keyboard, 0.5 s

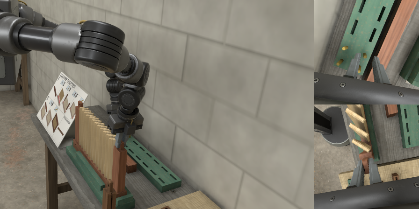R -76 527 972, -14 97 22, 84 0 54, 12. L -121 682 1436, 17 97 -20, -74 -1 -68, 29. Base. Camera 790, 4 35 93, 100 -10 0

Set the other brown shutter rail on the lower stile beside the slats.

R> f1 s1 z18 L> f10
